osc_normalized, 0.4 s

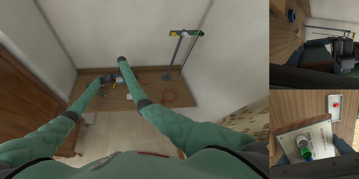R 875 63 121, -27 -1 -96, -96 -11 27, 92. L 911 100 127, 12 -99 -1, -11 -2 99, 58. Camera 165 -2 898, 60 -4 -80, -6 -100 0

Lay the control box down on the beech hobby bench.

[-0.003, -0.001, 0.023, 0.001, -0.003, 0.000, -0.49, 0.001, 0.002, -0.041, 0.000, -0.010, -0.001, -0.37]
